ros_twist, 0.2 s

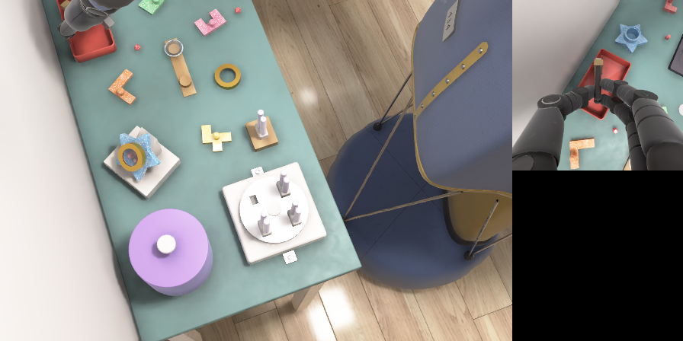R 851 -123 92, 38 -33 -86, -66 -75 -1, 3, tips 0 -13 177, 15 13 178, -15 13 178. Camera 472 556 1202, 1 -31 -95, -100 -4 0

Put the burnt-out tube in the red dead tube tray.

twist: {linear: {x: 0.000, y: -0.022, z: -0.042}, angular: {x: 0.02, y: 0.03, z: 0.00}}
gripper: {position: 0.000}
thumb: {thumb_x: 0.000, thumb_y: 0.000, thumb_z: 0.000}
index: {index_x: 0.000, index_y: 0.000, index_z: 0.000}
middle: {middle_x: 0.000, middle_y: 0.000, middle_z: 0.000}
